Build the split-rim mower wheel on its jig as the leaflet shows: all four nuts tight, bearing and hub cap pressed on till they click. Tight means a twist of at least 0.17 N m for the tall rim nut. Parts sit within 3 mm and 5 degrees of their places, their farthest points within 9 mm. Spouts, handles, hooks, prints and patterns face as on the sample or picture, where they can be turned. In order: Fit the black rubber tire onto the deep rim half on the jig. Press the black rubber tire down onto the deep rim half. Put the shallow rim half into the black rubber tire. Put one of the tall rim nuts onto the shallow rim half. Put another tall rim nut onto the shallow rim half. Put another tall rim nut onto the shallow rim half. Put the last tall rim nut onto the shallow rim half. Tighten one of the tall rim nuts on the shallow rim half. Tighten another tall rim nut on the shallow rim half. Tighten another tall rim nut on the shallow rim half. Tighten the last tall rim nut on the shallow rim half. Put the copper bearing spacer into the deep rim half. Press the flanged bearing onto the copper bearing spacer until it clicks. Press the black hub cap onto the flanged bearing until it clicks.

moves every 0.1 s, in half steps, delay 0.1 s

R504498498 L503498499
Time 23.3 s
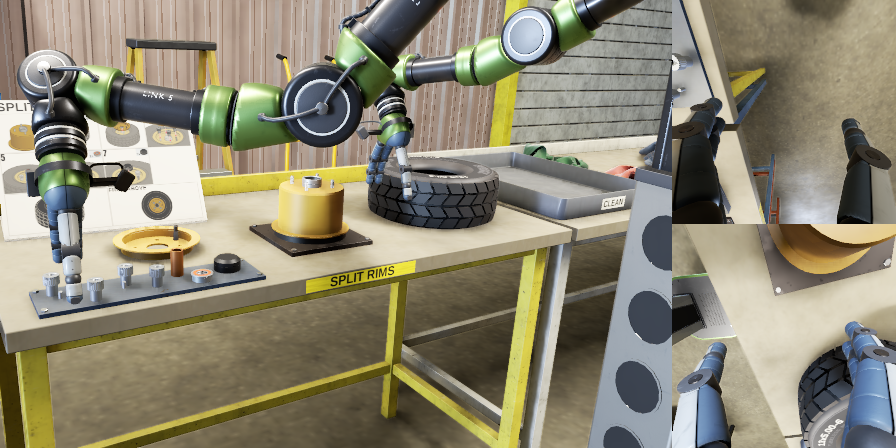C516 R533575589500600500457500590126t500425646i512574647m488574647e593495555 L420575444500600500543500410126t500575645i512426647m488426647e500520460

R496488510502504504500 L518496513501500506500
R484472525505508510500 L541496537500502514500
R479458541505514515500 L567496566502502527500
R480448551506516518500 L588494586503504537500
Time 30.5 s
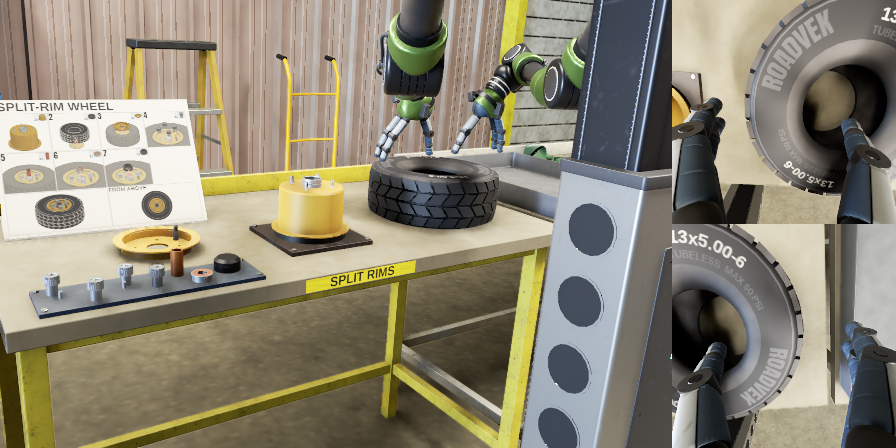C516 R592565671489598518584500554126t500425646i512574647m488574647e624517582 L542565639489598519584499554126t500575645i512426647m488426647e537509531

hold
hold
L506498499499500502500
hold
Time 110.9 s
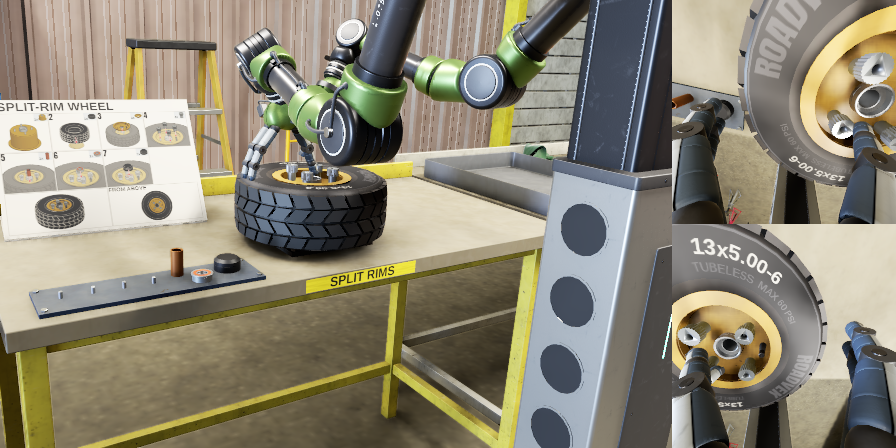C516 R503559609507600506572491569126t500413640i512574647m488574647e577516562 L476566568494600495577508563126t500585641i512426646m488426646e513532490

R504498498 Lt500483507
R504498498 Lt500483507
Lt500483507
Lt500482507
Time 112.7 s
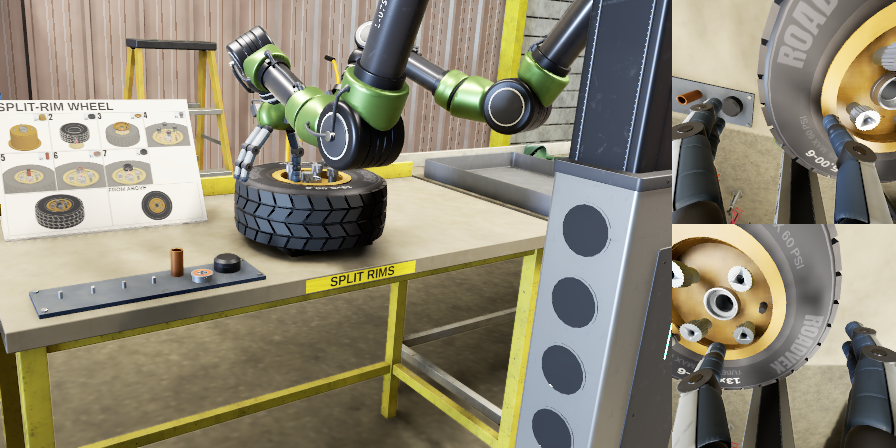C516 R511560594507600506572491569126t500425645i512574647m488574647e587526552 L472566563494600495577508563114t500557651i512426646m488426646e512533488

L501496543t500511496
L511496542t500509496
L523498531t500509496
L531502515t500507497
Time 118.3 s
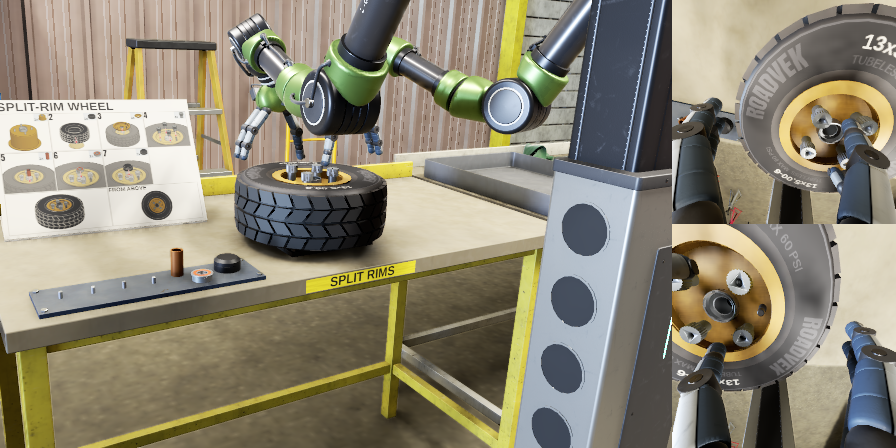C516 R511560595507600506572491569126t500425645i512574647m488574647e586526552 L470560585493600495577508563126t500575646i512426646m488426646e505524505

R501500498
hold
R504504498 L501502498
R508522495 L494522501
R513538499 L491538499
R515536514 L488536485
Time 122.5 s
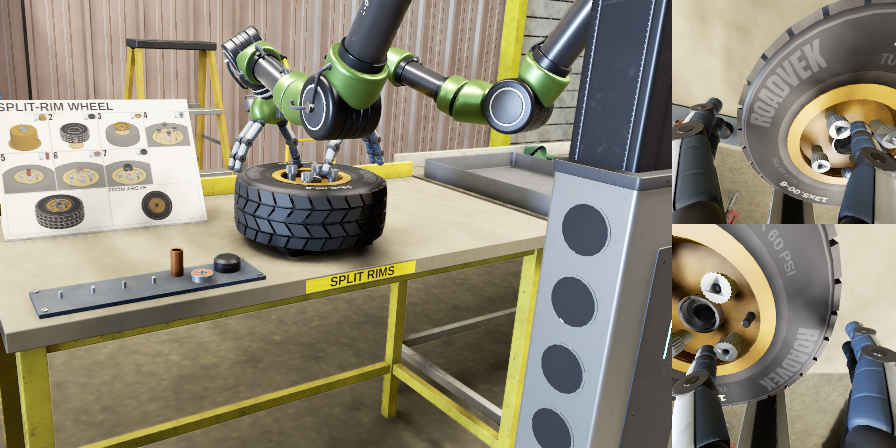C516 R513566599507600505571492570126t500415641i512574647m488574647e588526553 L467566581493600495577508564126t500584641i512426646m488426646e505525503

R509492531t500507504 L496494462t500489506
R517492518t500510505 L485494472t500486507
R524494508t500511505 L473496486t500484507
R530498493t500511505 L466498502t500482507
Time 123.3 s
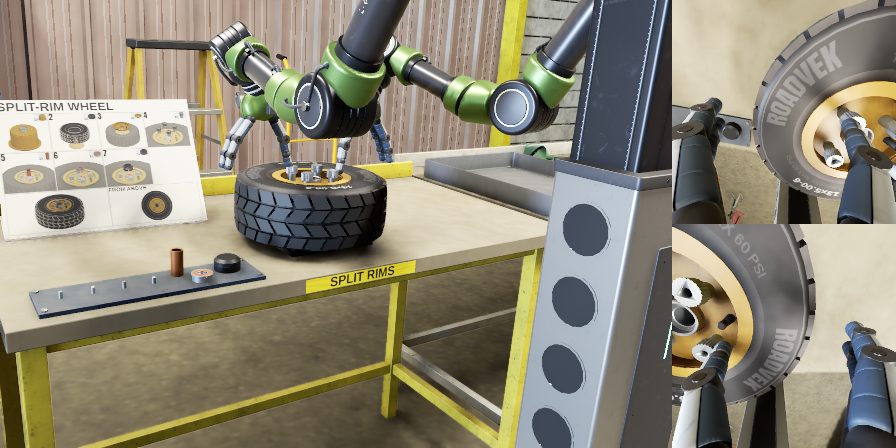C516 R519565602506600506573492568125t500431648i512574647m488574647e590527554 L463564579495600497578506562126t500574646i512426646m488426646e502525502

R489500460t500495498 L510512530t500490504
R478502472t500491497 L521516520
R469506485t500488496 L525520509t500495502
R467506508t500489495 L526520493t500499501
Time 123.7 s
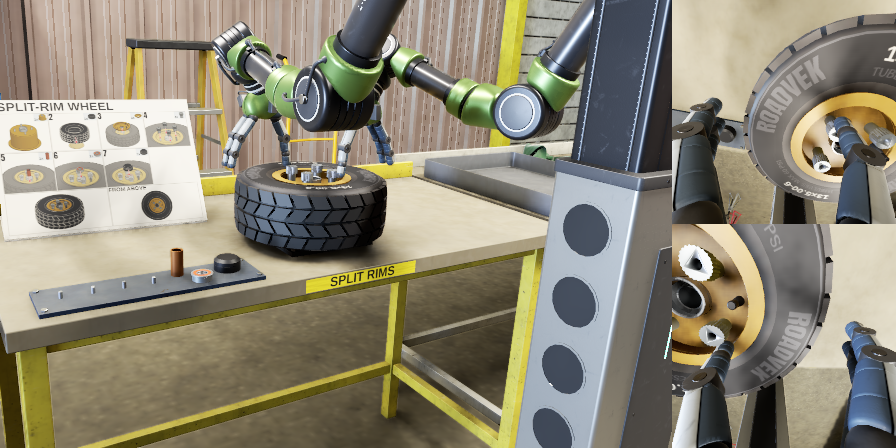C516 R518566596507600505572491569125t500431648i512574647m488574647e591528551 L464564584495600497578506563123t500566649i512426646m488426646e501523505

R471502527t500491496 L524514473t500503499
R480498539t500497498 L522506457t500505498
R492496540t500502501 L521504447t500505498
R504492535t500506503 L519500443t500502499
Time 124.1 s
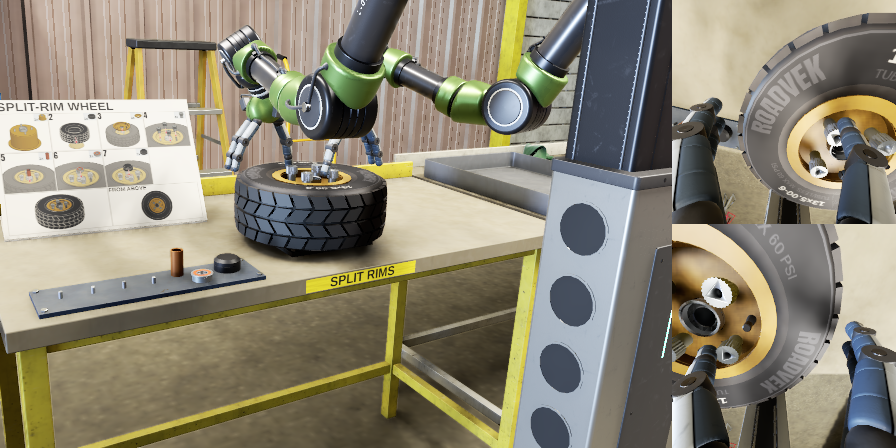C516 R512567600507600505571492570126t500416641i512574647m488574647e588526553 L465566583493600497575507566126t500574646i512426646m488426646e504525503

R514488527t500508504 L513496445t500496502
R524490518t500509504 L492496460t500488506
R528494508t500508504 L472500480t500485507
R527500491t500506503 L464504501t500485507
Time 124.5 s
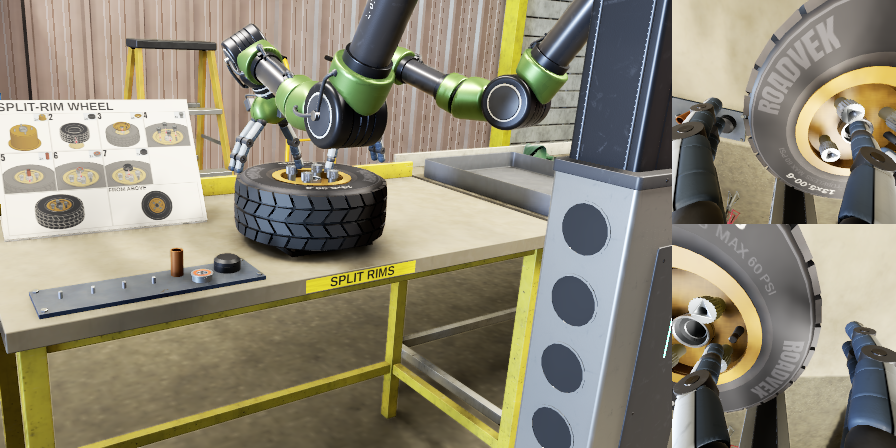C516 R514565604506600506573491568126t500424645i512574647m488574647e587524556 L468565576494600496577507564126t500582642i512426646m488426646e506528498

R524502473 L463506517t500485506
R518504457t500499500 L473510528
R511502448t500495498 L484510533t500489504
R500500448t500492497 L499510532
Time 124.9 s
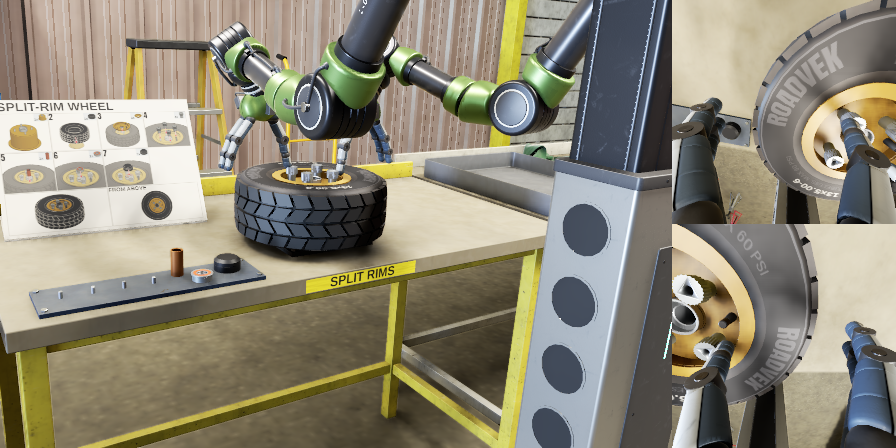C516 R518566601506600506573491568123t500434649i512574647m488574647e590527554 L463564579495600497578506563126t500574646i512426646m488426646e502525501

R485500455t500488495 L510512530
R472502473t500487495 L521516520t500494502
R465504495t500490496 L525520509t500496502
R472506518t500498499 L527514491t500501500
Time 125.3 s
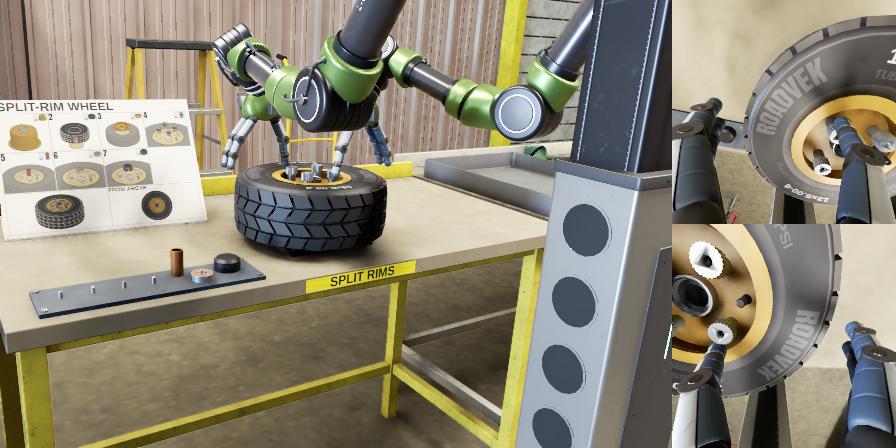C516 R516566594507600506572491569126t500424645i512574647m488574647e591529550 L464565584495600496577506563123t500566649i512426646m488426646e501523505

R484502530t500502501 L526506476t500504499
R496498526 L522502472t500506498
Rt500505502 Lt500506497
Rt500507503 Lt500505498
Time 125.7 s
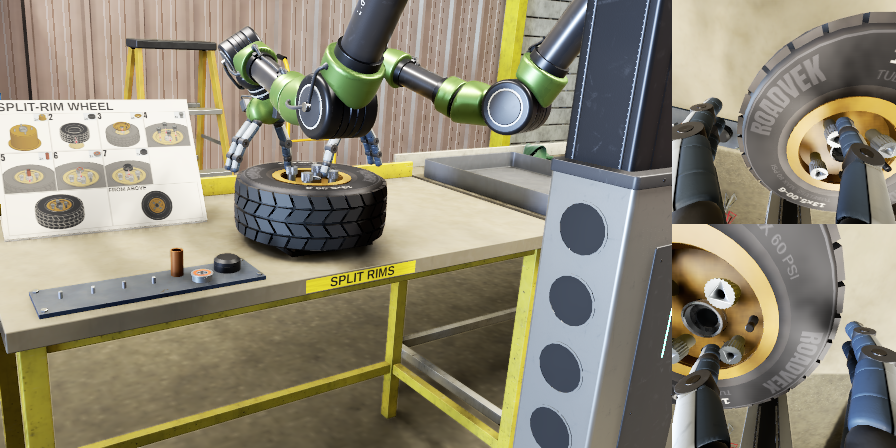C516 R512567599507600505572492569126t500419643i512574647m488574647e587526553 L465566584493600496575508566126t500572647i512426646m488426646e504525503

R508498498t500509504 Lt500501499
Rt500510505 Lt500496502
Rt500512505 Lt500493503
Rt500512505 Lt500490504
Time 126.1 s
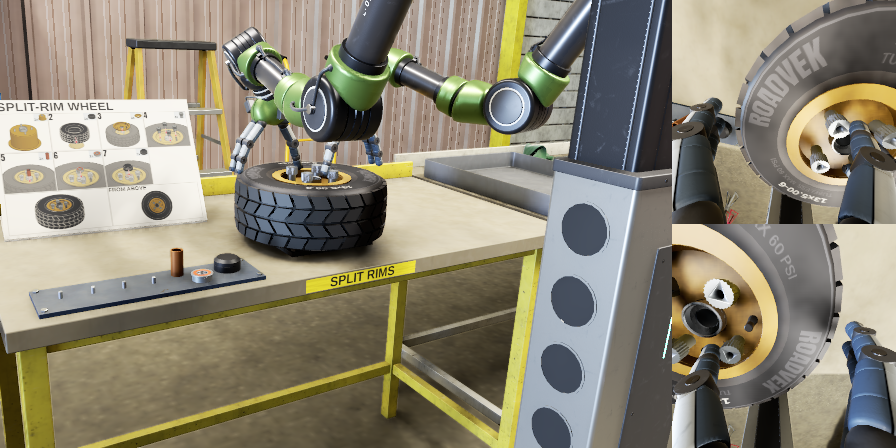C516 R512567598506600506573492568126t500420643i512574647m488574647e587526553 L468566582493600495576508564126t500582642i512426646m488426646e505526502

Rt500513505 Lt500488505
R507500507t500513505 L501500491t500487506
R505500522t500513505 L502500478t500486506
R506498536t500514505 L502498466t500485507
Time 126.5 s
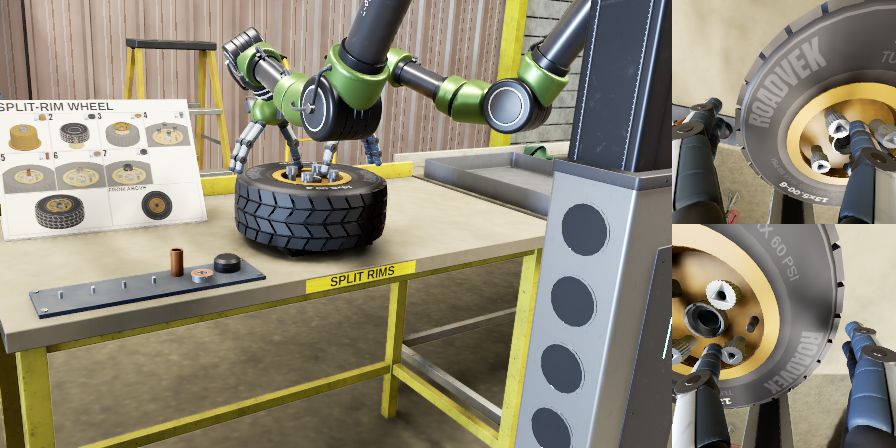C516 R512567599506600505573492568126t500421644i512574647m488574647e587526553 L468566582494600495577508563126t500582642i512426646m488426646e505526502

R510494544 L497496460t500483507
R522496537t500515505 L487496464t500481508
R529496518 L473496471t500479508
R530496497t500495499 L464498487t500480507
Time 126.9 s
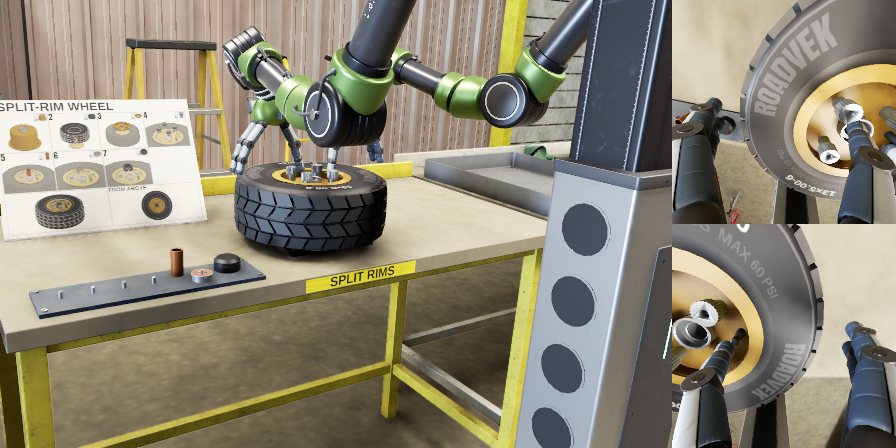C516 R514566605506600505573492568123t500433648i512574647m488574647e586524557 L469566577494600495578508562126t500579644i512426646m488426646e506527499

R526498481t500494498 L460500508t500481507
R519500465t500492498 L470500533
R515500453t500495498 L486500545t500507498
R511500445t500493497 L501498548t500513495
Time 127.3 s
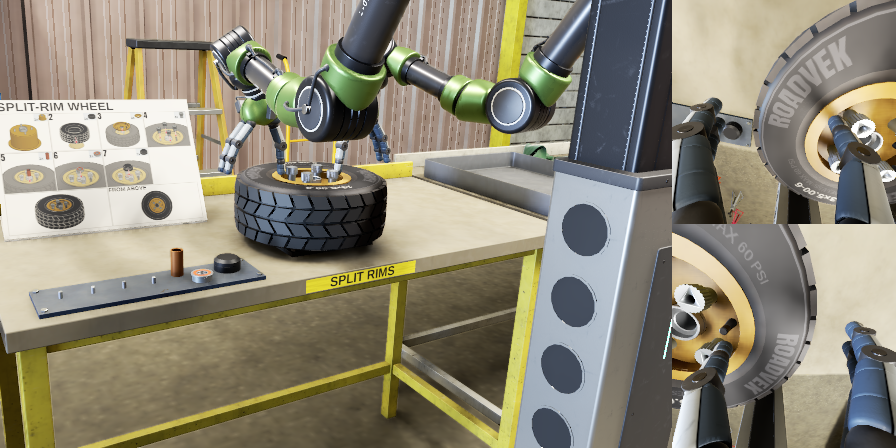C516 R517566603506600506573491568125t500432648i512574647m488574647e589526555 L462566579494600495578508563118t500561651i512426646m488426646e503526501

R500498443t500489496 L512496541t500513495
R485498453t500485494 L521496527
R470500469t500483493 L524502510t500505498
R463504496t500486493 L525506494t500502499
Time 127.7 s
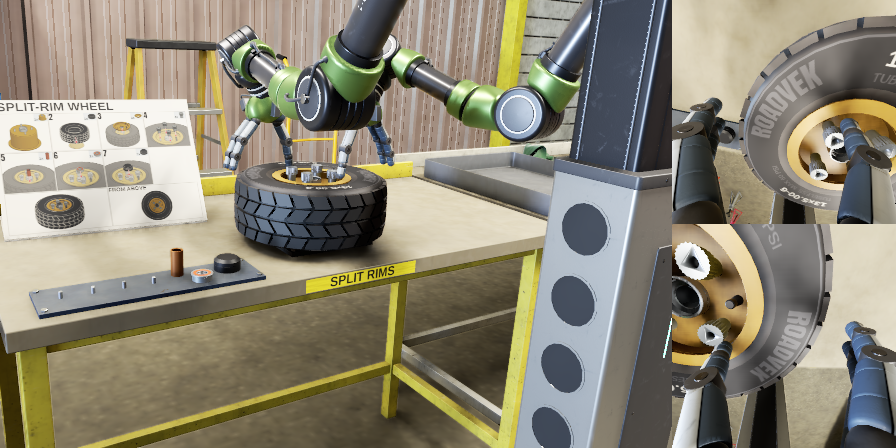C516 R518566595507600506572491569126t500427647i512574647m488574647e592529550 L465566586493600495577509563126t500574646i512426646m488426646e502523506

R471506520t500497499 L522508476t500501500
R481504538t500504502 L517504461
R489500547t500506503 L515500450
R496496547t500506503 L511498445t500496502
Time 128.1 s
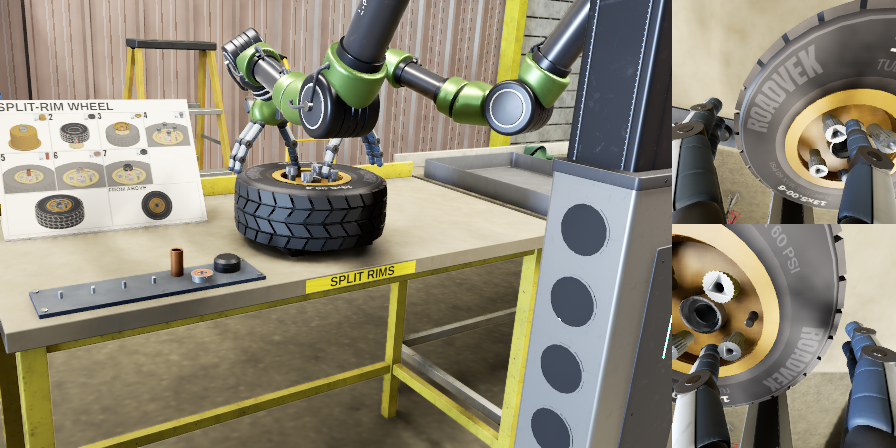C516 R512567598507600505572491569126t500419643i512574647m488574647e588526552 L467567583493600496577508564126t500580643i512426646m488426646e504525503

R509492543t500509504 L499496445t500492504
R519492531t500510504 L485496455t500488505
R527494514t500508503 L471496475t500487506
R529498499t500502501 L465498499t500488505
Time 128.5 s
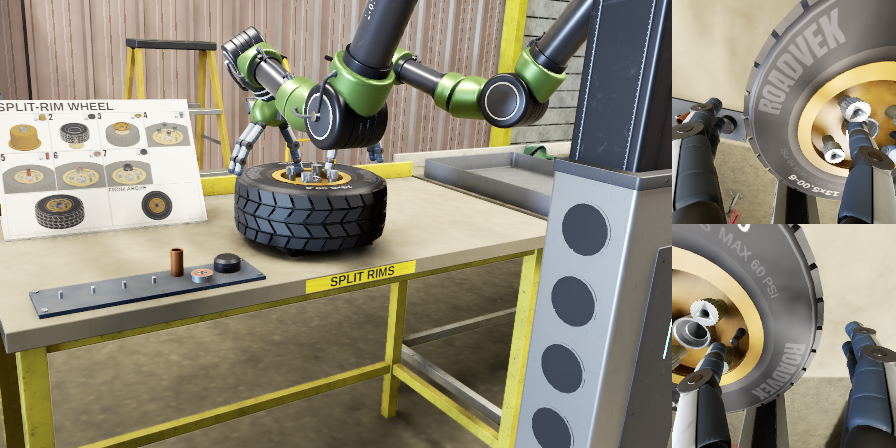C516 R514566605506600505572492568126t500427646i512574647m488574647e586524557 L468566575493600495577508563126t500578644i512426646m488426646e507528498

R526500481t500498500 L472498522t500493503
R522500464t500497499 L481498538t500498500
R519500451t500496498 L492496547t500504498
R515500439t500495497 L501496548t500507497
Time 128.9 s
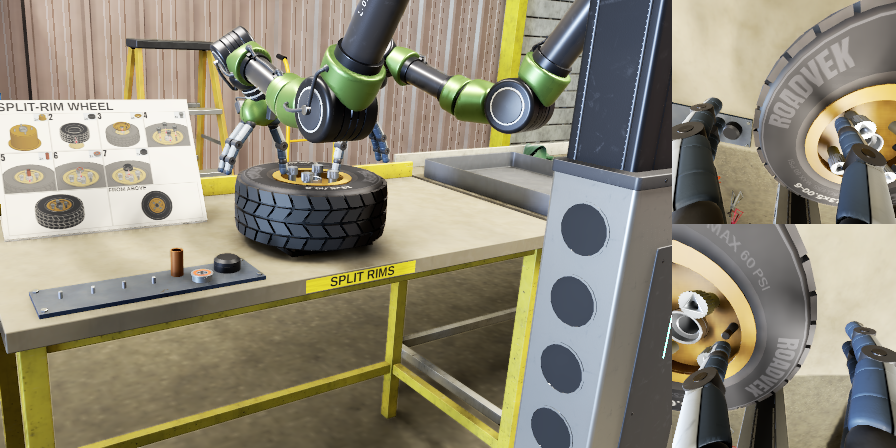C516 R516566604506600506574491567126t500430648i512574647m488574647e589526555 L462566579494600494577508563124t500567648i512426646m488426646e503526501

R504500437t500491496 L512494541t500509497
R489498450t500485495 L522496528t500508497
R471500470t500481493 L526502511t500503499
R463504496t500484493 L524506496
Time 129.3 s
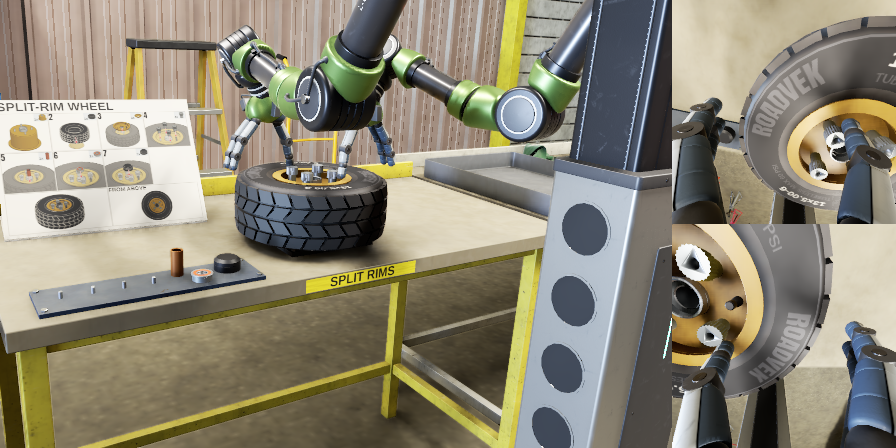C516 R518566595507600506572491568126t500428647i512574647m488574647e592529550 L465566585493600495577509563126t500576645i512426646m488426646e502523506

R468506520t500494497 L519508477
R479504537t500503501 L516504463t500499500
R489500547t500506503 L515502450
R497496546t500507503 L512498444t500496502
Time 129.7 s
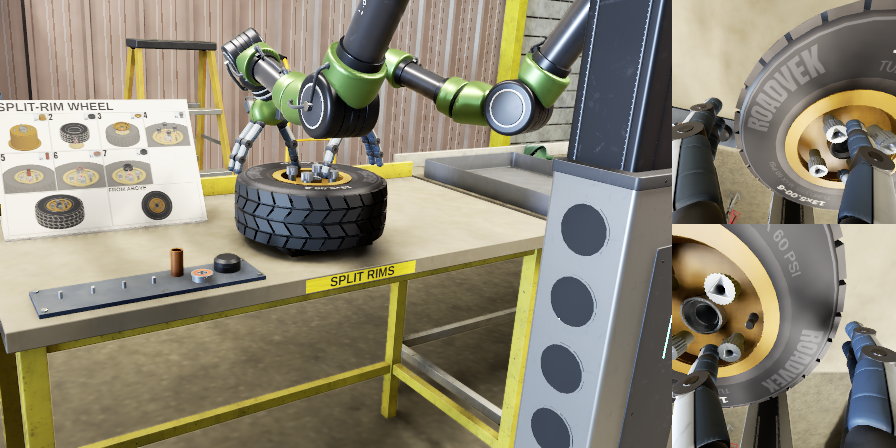C516 R512567598507600505572491569126t500418642i512574647m488574647e588526552 L467567583493600496577508564126t500580643i512426646m488426646e504525503

R509492543t500509504 L501496442t500491504
R519492531t500509504 L486494454t500487506
R525494516 L471496475t500486507
R528488504t500501501 L463488496t500488505
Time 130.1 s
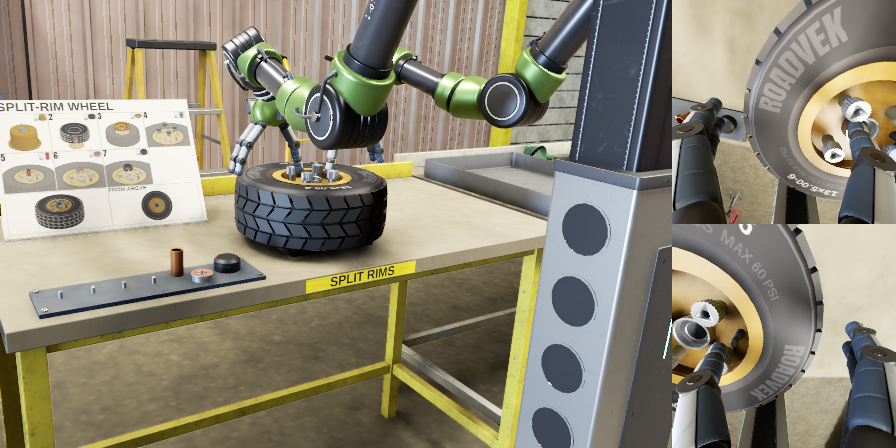C516 R514566605506600505572492569126t500427646i512574647m488574647e586524557 L468566575493600495577508563126t500577644i512426646m488426646e507528498

R529466495t500498500 L467466508t500494503
R526450493t500497499 L475450510t500502499
R519456493 L487456506t500505498
Lt500505498
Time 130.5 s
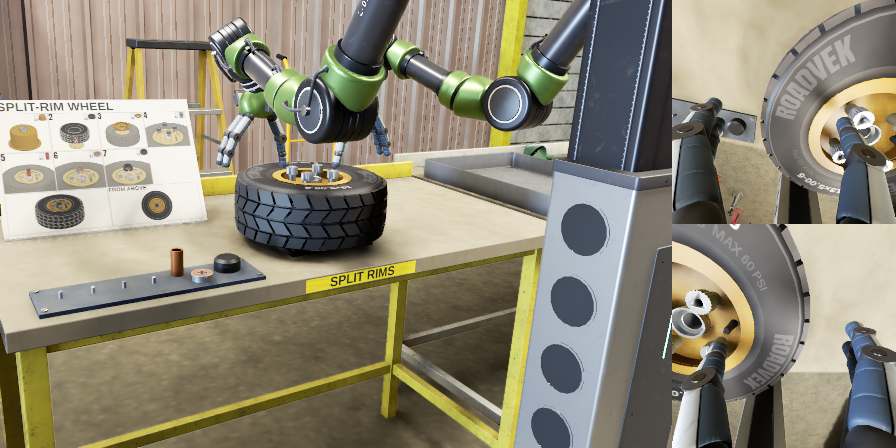C516 R517561605506600506572492569126t500425646i512574647m488574647e588525556 L462561576493600495577508563126t500571647i512426646m488426646e503526500

hold
hold
hold
R524500508502510501500 L507500504500490500500t500498500i500503500m500503500
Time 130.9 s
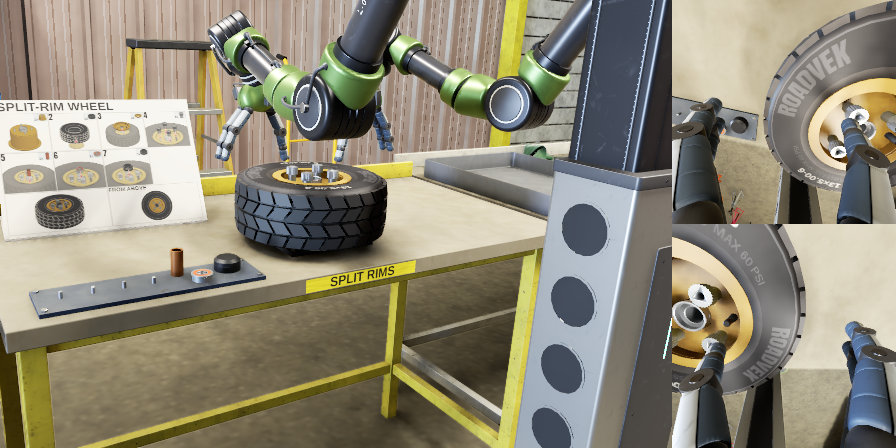C516 R518559604507600506572491569126t500425646i512574647m488574647e588525556 L462559576493600495577508563126t500575646i512426646m488426646e502525501

R549500516502520501500 L515500510503482499500t500489500i500511500m500512500
R577502527503530502500 L520500513503476499500t500489500i500512500m500512500
R590500533503536502500 L522500514503474499500t500490500i500511500m500512500
R597502537503540502500 L522500514503472499500t500490499i500511500m500512500
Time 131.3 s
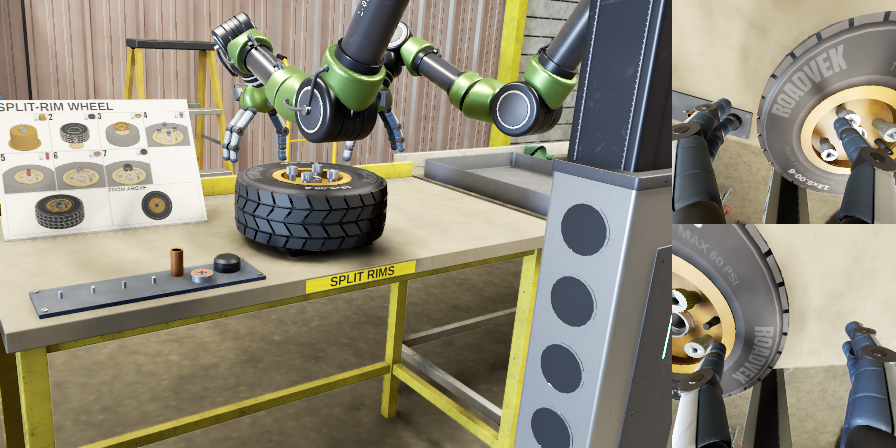C516 R526559608506600506580491560126t500425646i512574647m488574647e592527555 L463560578494600495571508570110t500565646i512437647m488438647e503526501

R597502537501540503500 L521500515503472499500t500490499i500512500m500512500
R597502537502540501500 L519502514503472499500t500490500i500512500m500512500
R597502537503540502500 L519502514503472499500t500488500i500511500m500512500
R589502535503538502500 L519502514503472499500t500488500i500512500m500512500
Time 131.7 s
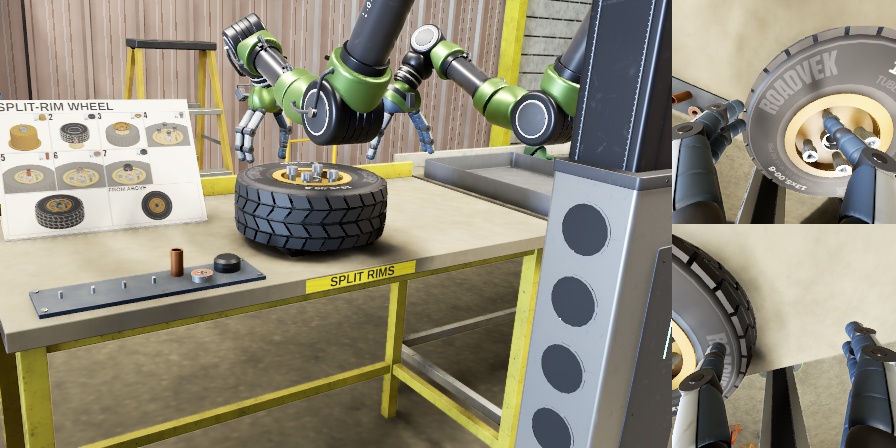C516 R542560614506600505591492540126t500425646i512574647m488574647e601531553 L467560580495600495559506581085t500553646i512450647m488451647e506527500

R578502530503532502500 L519500514503472499500t500489500i500512500m500512500
R552500518502522501500 L519500514503472499500t500488500i500512500m500512500
R528500508 L519502514504472498500t500488500i500512500m500512500
L518502513504472498500t500488500i500512500m500510500
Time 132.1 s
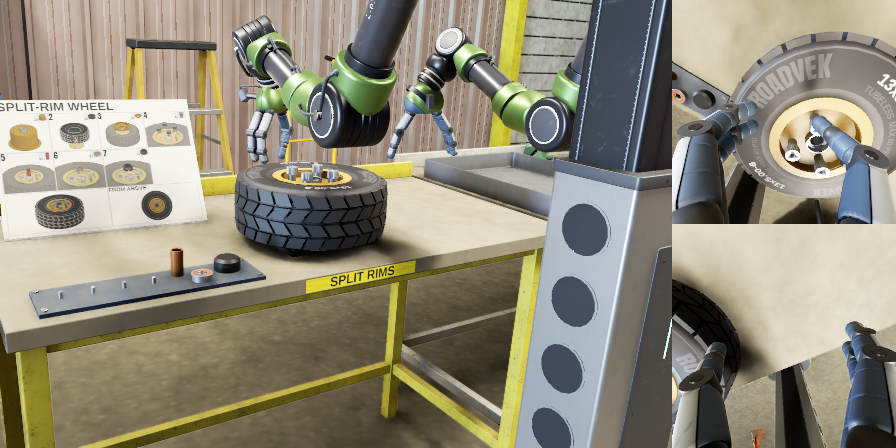C516 R553560619506600505597493524126t500425646i512574647m488574647e608533550 L470560583497600496545505589057t500539646i512464647m488465647e508528499

L518502513503472499500t500495500i500505500m500505500
L518502513503472499500t500495500i500505500m500504500
L519500514503472499500t500496499i500503499m500503499
L519500514503472499500t500489497i500508498m500508498
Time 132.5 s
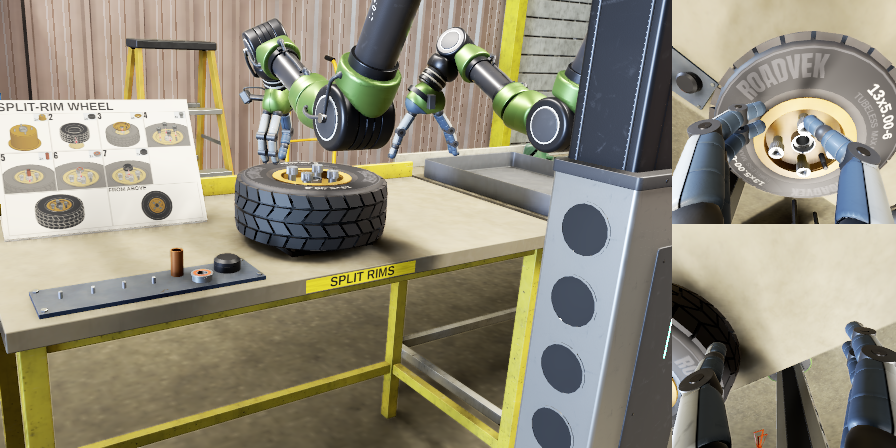C516 R554560619506600506597493523126t500425646i512574647m488574647e608533550 L472561586498600497530503595040t500530646i512472647m488473647e510529499

L519500514503472499500t500496499i500503499m500503499
L520502513503472499500t500501501i500499501m500499501
L519502514503472499500i500497501
L519502514503472499500
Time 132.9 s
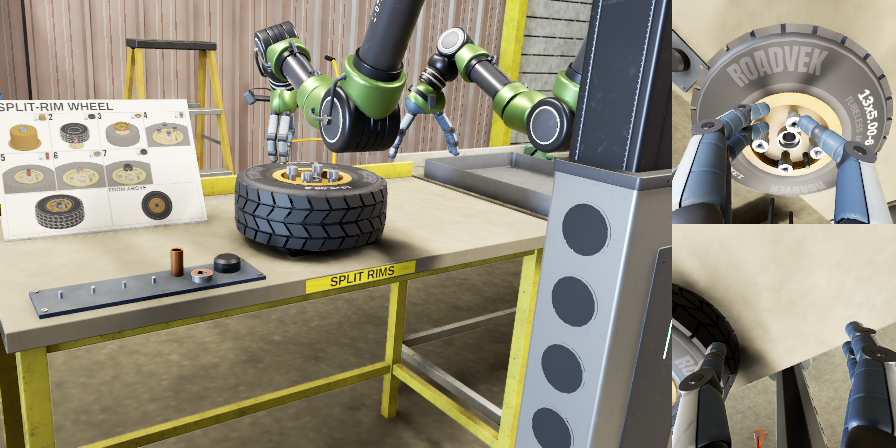C516 R554560619506600506597493523126t500425646i512574647m488574647e608533550 L475561589499600498515502599033t500525645i512476646m488476646e512529499

L518502513503472499500
L520502513503472499500
L519500512503474499500
L514500508503482499500
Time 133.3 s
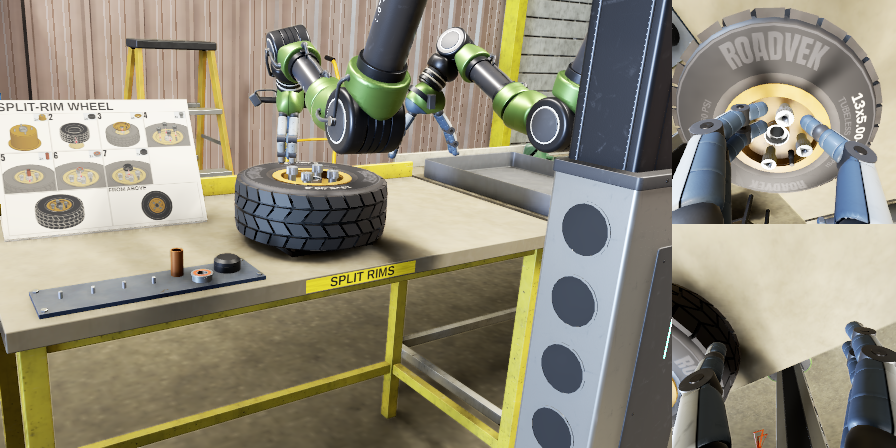C516 R554560619506600506597493523126t500425646i512574647m488574647e608533550 L478562591500600499499501600036t500527646i512474647m488474647e514530499

hold
hold
hold
hold
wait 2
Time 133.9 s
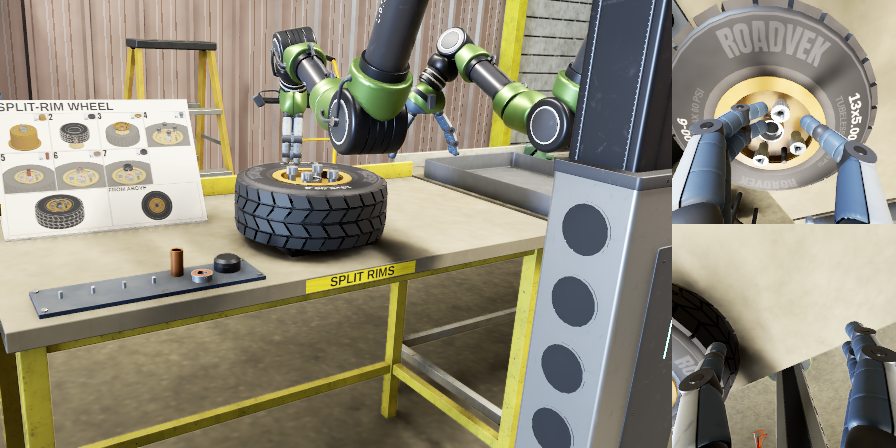C516 R554560619506600506597493523126t500425646i512574647m488574647e608533550 L480562592500600500493500600036t500527646i512474647m488474647e515530499

R500498496 L500496496
hold
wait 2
L501516494t500495500i500504500m500505500
L503530492i500505500m500506500
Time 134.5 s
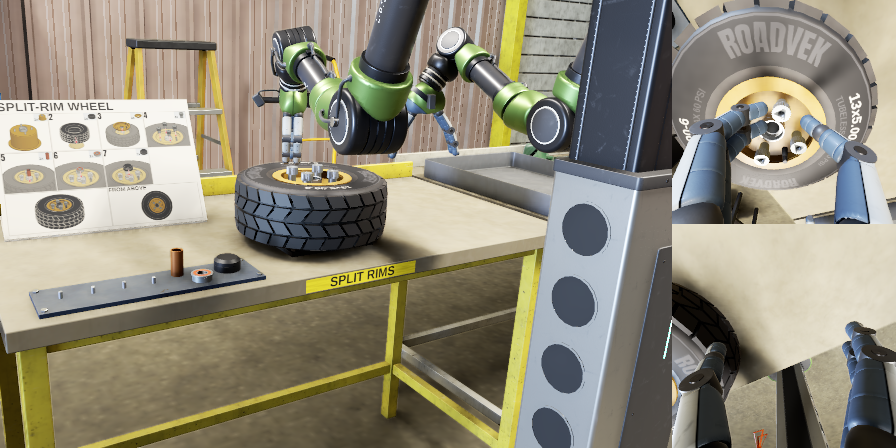C516 R554560619506600506597493523126t500425646i512574647m488574647e608533550 L479562592500600500493500600036t500527646i512474647m488475647e515530498

L503538492t500494500
L500532496t500494500i500505500m500506500
Lt500494500i500505500m500506500
L501508498t500494500i500505500m500506500
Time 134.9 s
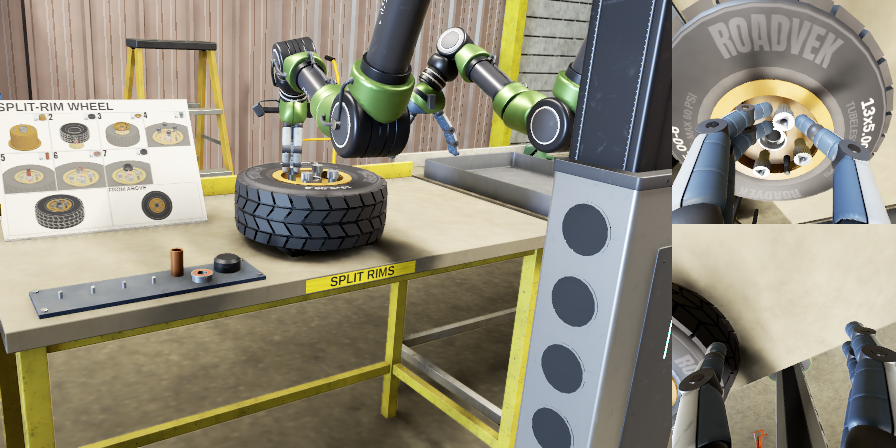C516 R554560619506600506597493523126t500425646i512574647m488574647e608533550 L480567591500600500493500600022t500520646i512480647m488481647e516531497

Lt500500499i500505500m500501500
L502502497500502500500t500501499i500505500
L502500497500520500500i500505500
L501500498500538500500i500505500
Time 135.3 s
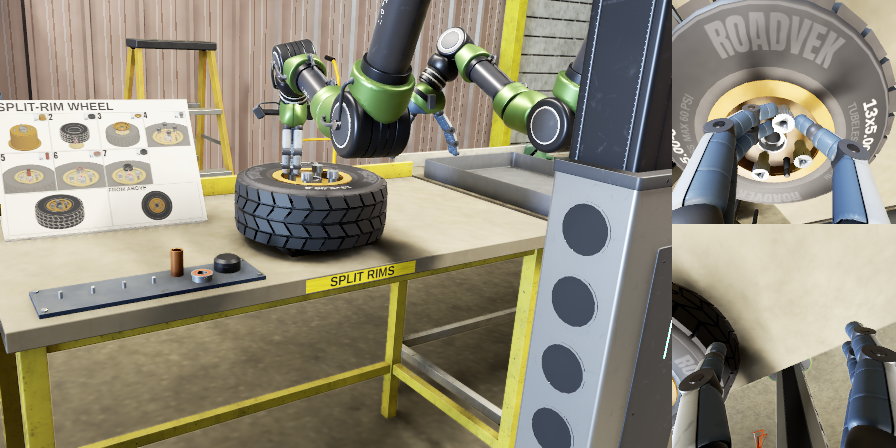C516 R554560619506600506597493523126t500425646i512574647m488574647e608533550 L480568591500600500494500600019t500520645i512485647m488483647e516531497

L501498498500554500500t500487496i500508497m500510496
L501498498500560500500t500475489i500516492m500520492
L501498498500562500500t500467482i500523488m500526488
L502496497500562500500
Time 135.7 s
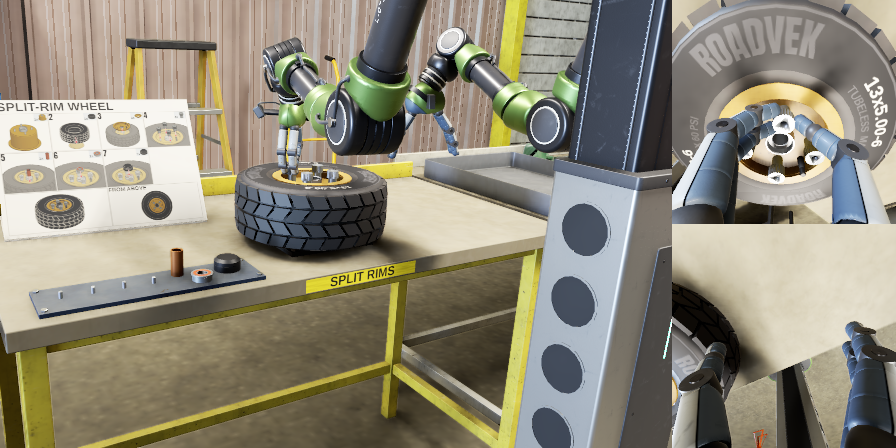C516 R554560619506600506597493523126t500425646i512574647m488574647e608533550 L480568591500600500522500598014t500518645i512488646m488486646e514530498

L502496497500562500500
L503496495501562498500
L503496495501562498500
L503496495501560498500
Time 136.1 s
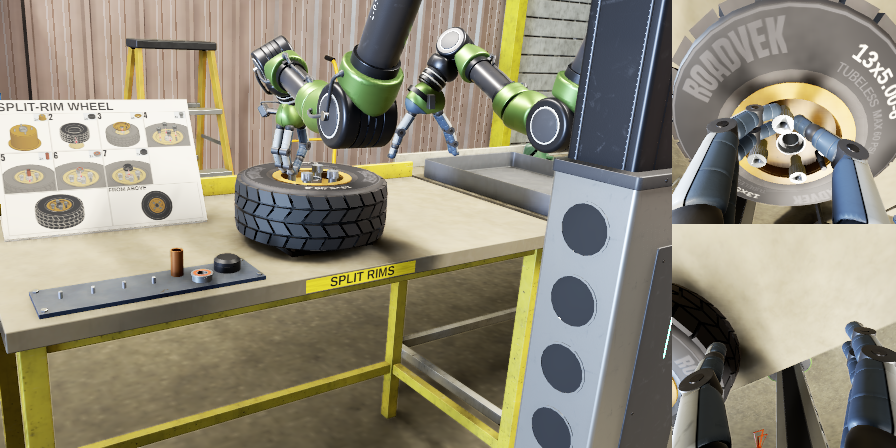C516 R554560619506600506597493523126t500425646i512574647m488574647e608533550 L480568592500600500554500584013t500517644i512489646m488486646e511528501

R502498497 L503496495500550500500
L501496494500538500500
L501496494500528500500
L502498497500494500500
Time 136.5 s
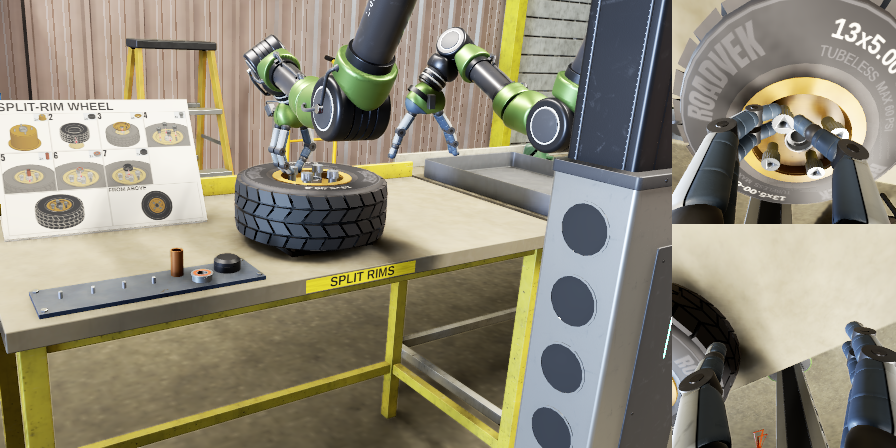C516 R554560619506600506597493523126t500425646i512574647m488574647e608533550 L480568592500600500574500567013t500517644i512488646m488486646e509526504

hold
hold
hold
L500498496500500500500
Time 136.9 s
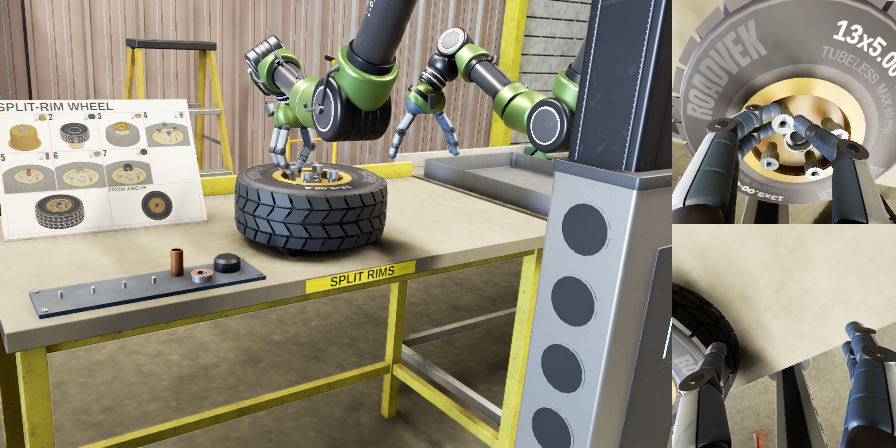C516 R554560619506600506597493523126t500425646i512574647m488574647e608533550 L480568592500600500571500570013t500517644i512488646m488486646e509526504

Lt500478490i500516493m500517493
L500496496t500493497i500505498m500505498
Lt500501500i500499500m500499500
L502494497t500502500i500498500m500498500
L502490497500498500500t500503500i500497500m500497500
L506474499500492500500t500504500i500495500m500495500
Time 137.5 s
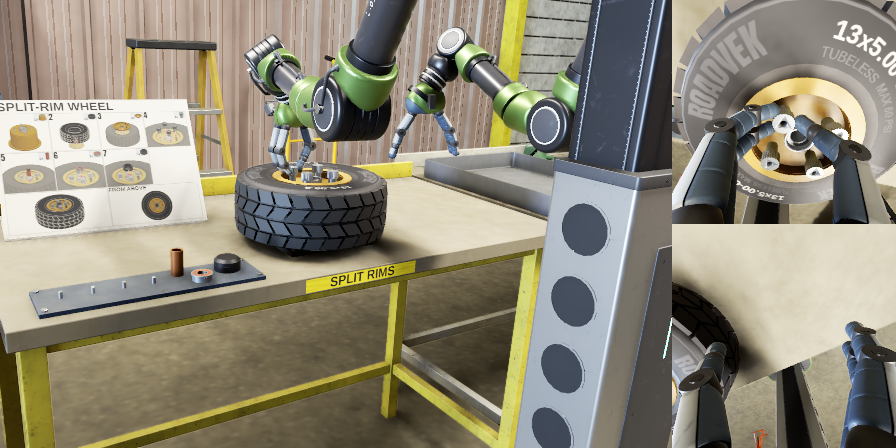C516 R554560619506600506597493523126t500425646i512574647m488574647e608533550 L480568592500600500572500570018t500520644i512486646m488484646e509526504

L510462504500482500500t500508501i500489500m500491500
L518466509500470500500t500506501i500489500m500493500
L525476513500460500500t500502501i500493500
L530490516500454500500i500498500
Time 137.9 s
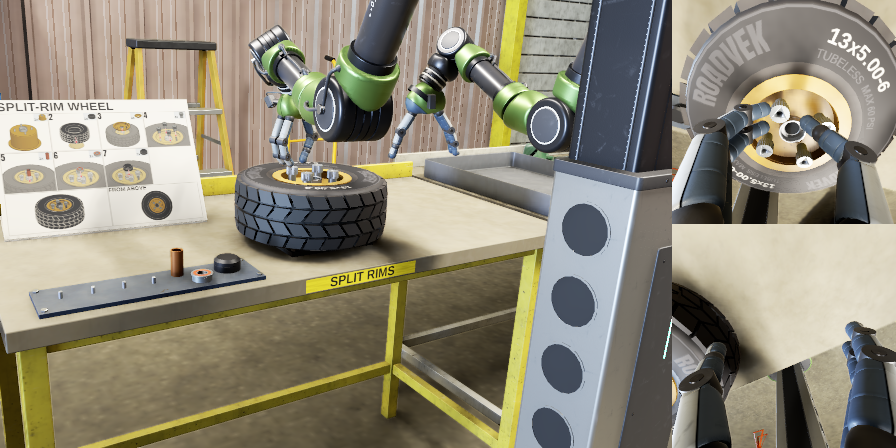C516 R554560619506600506597493523126t500425646i512574647m488574647e608533550 L482563593500600500564500577034t500527645i512476646m488476646e509526504

L530494516500452500500t500499500
L532498517500452500500
L530498516502452501500
L532500517502452501500
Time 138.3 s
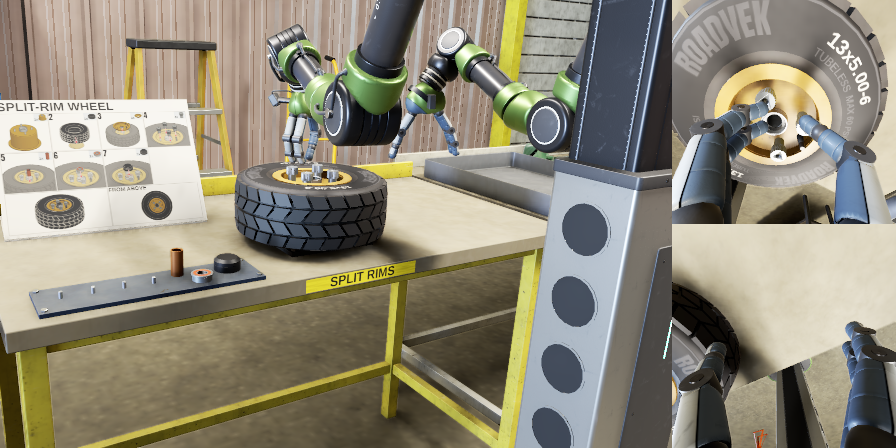C516 R554560619506600506597493523126t500425646i512574647m488574647e608533550 L486562596500600499541501591034t500526645i512475646m488475646e513527503

L530500516502450501500
L532502517501450498500
L528500515501454498500
L520500510500468500500
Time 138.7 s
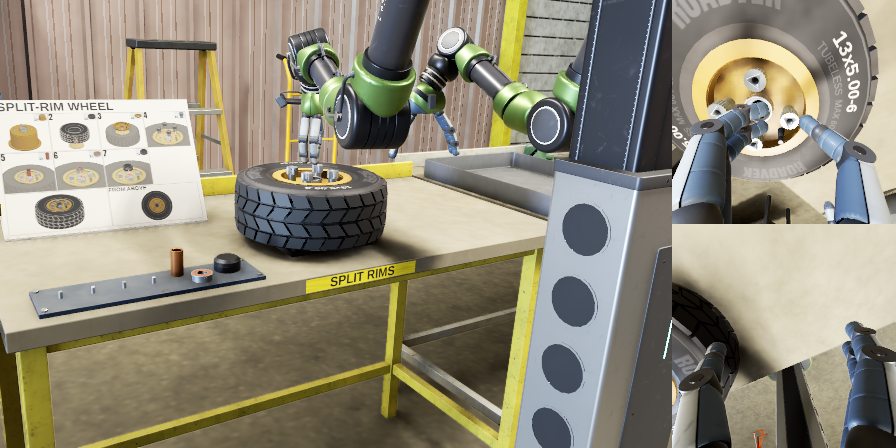C516 R554560619506600506597493523126t500425646i512574647m488574647e608533550 L491563599500600500513500599034t500526645i512475646m488475646e517528502

L511498505502484501500
hold
hold
hold
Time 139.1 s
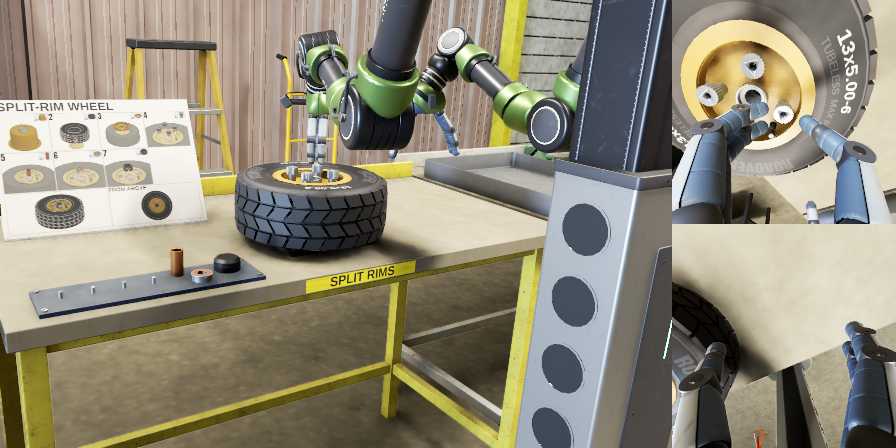C516 R554560619506600506597493523126t500425646i512574647m488574647e608533550 L493563600500600500503500600034t500526645i512475646m488475646e519529502

L499512497t500495500i500504500m500505500
L501524498
L501530498t500495500i500504500
L501526498t500495500i500504500m500505500
Lt500495500i500504500m500505500
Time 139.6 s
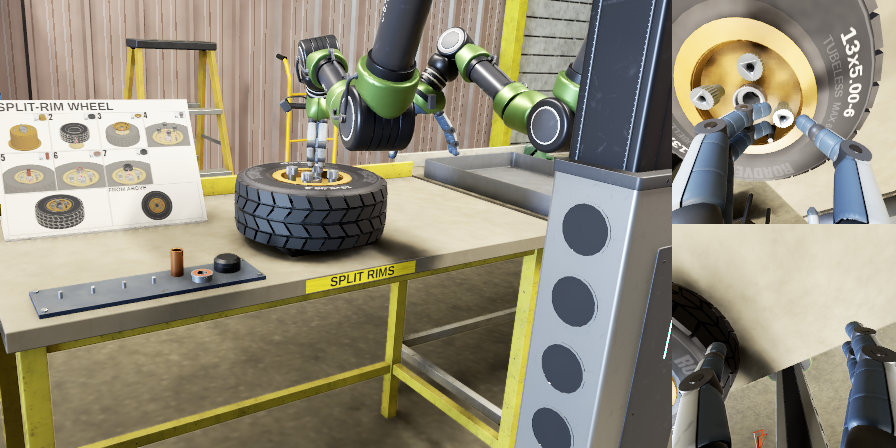C516 R554560619506600506597493523126t500425646i512574647m488574647e608533550 L493566600500600501503499600025t500521645i512478646m488480646e519529502

L499508497500500500500t500495500i500504500m500505500
Lt500501500i500504500m500505500
L499502497498502499500i500504500m500499500
L499500497500518500500i500504501m500499500
